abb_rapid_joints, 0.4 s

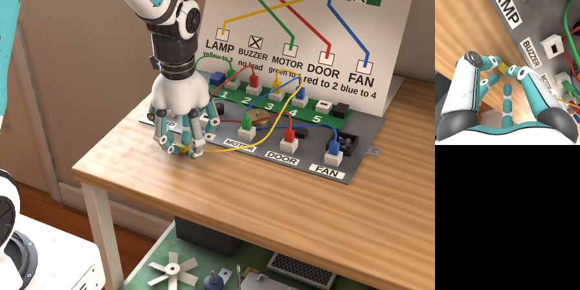R joints 1 24 116 0 39 88, 529 -10 846, 0 -1 -100, 2 -100 1, 46, tips 0 -32 146, 6 -2 145, 15 22 147, -20 28 146, -23 -7 146. Torso joints 613. Base. Camera -264 -532 1583, 68 39 -62, 47 -88 -4
MoveAbsJ [1.2,24.3,116.4,-0.4,39.1,87.7], vmax, fine, tool0;
g_MoveTo 46.2;
Set_thumb [0.0,-32.2,146.4];
Set_index [5.7,-1.8,145.5];
Set_middle [15.4,21.6,146.9];
Set_ring [-20.3,27.9,146.4];
Set_little [-23.3,-7.4,146.4];
Set_torso [613.0];
Set_base [0.0,0.0,0.0];

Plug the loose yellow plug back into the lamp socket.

MoveAbsJ [1.5,23.5,117.9,-0.4,38.5,87.4], vmax, fine, tool0;
g_MoveTo 46.3;
Set_thumb [0.0,-32.9,147.3];
Set_middle [15.2,21.6,147.0];
Set_ring [-20.3,28.1,146.3];
Set_little [-23.2,-7.1,147.2];
Set_base [0.1,0.0,0.0];
